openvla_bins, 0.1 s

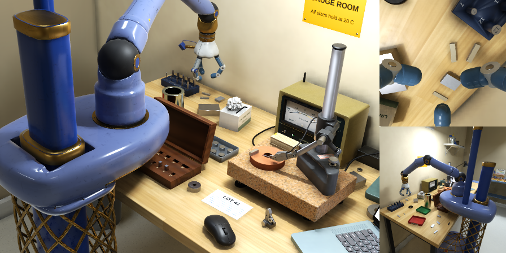R 58 -185 2080, -3 87 48, 64 -35 68, 41, tips 0 -31 133, 24 14 132, -24 13 132. Base. Camera 942, 3 -87 -48

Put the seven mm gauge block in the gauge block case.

128 128 129 128 130 129 70 128 128 127 126 127 128 130 127 128 128 128 128
